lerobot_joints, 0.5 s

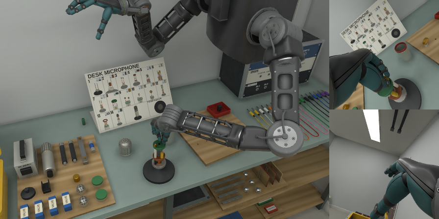R joints 36 15 -29 128 -6 -67 44, 583 -62 629, 76 30 -57, 61 -7 79, 96, tips 15 -12 123, 21 106 124, 4 106 125, -13 107 122. L joints 27 49 -56 112 74 -58 -47, 378 113 184, 1 1 -100, 1 100 1, 3, tips 16 -37 124, 24 -56 125, 6 -53 125, -10 -42 56. Torso joints 602. Base. Camera 734 885 1009, -33 -71 -62, -91 41 2
{"right_j1.pos": 35.9, "right_j2.pos": 14.9, "right_j3.pos": -29.2, "right_j4.pos": 127.5, "right_j5.pos": -6.0, "right_j6.pos": -67.0, "right_j7.pos": 44.1, "right_grip.pos": 100, "right_thumb_x.pos": 15.0, "right_thumb_y.pos": -12.1, "right_thumb_z.pos": 123.1, "right_index_x.pos": 21.1, "right_index_y.pos": 105.7, "right_index_z.pos": 124.2, "right_middle_x.pos": 4.0, "right_middle_y.pos": 106.3, "right_middle_z.pos": 125.3, "right_ring_x.pos": -12.5, "right_ring_y.pos": 106.7, "right_ring_z.pos": 121.6, "left_j1.pos": 26.9, "left_j2.pos": 49.0, "left_j3.pos": -56.4, "left_j4.pos": 111.7, "left_j5.pos": 74.2, "left_j6.pos": -58.4, "left_j7.pos": -46.8, "left_grip.pos": 3, "left_thumb_x.pos": 15.9, "left_thumb_y.pos": -36.8, "left_thumb_z.pos": 123.7, "left_index_x.pos": 24.0, "left_index_y.pos": -56.2, "left_index_z.pos": 124.7, "left_middle_x.pos": 5.9, "left_middle_y.pos": -52.8, "left_middle_z.pos": 125.4, "left_ring_x.pos": -10.0, "left_ring_y.pos": -42.3, "left_ring_z.pos": 55.7, "t1.pos": 601.7, "forward.pos": 0.0, "left.pos": 0.0, "turn_left.pos": 0.0}

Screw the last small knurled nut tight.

{"right_j1.pos": 35.9, "right_j2.pos": 14.9, "right_j3.pos": -29.2, "right_j4.pos": 127.5, "right_j5.pos": -6.0, "right_j6.pos": -67.0, "right_j7.pos": 44.1, "right_grip.pos": 100, "right_thumb_x.pos": 14.9, "right_thumb_y.pos": -12.0, "right_thumb_z.pos": 123.1, "right_index_x.pos": 21.1, "right_index_y.pos": 105.6, "right_index_z.pos": 124.2, "right_middle_x.pos": 3.9, "right_middle_y.pos": 106.3, "right_middle_z.pos": 125.3, "right_ring_x.pos": -12.6, "right_ring_y.pos": 106.7, "right_ring_z.pos": 121.6, "left_j1.pos": 42.8, "left_j2.pos": 34.5, "left_j3.pos": -66.5, "left_j4.pos": 93.2, "left_j5.pos": 88.4, "left_j6.pos": -92.0, "left_j7.pos": -100.0, "left_grip.pos": 0, "left_thumb_x.pos": 14.6, "left_thumb_y.pos": -45.3, "left_thumb_z.pos": 121.0, "left_index_x.pos": 23.1, "left_index_y.pos": -52.3, "left_index_z.pos": 123.3, "left_middle_x.pos": 5.6, "left_middle_y.pos": -48.4, "left_middle_z.pos": 122.8, "left_ring_x.pos": -10.0, "left_ring_y.pos": -42.3, "left_ring_z.pos": 55.6, "t1.pos": 601.8, "forward.pos": -0.1, "left.pos": 0.0, "turn_left.pos": 0.0}
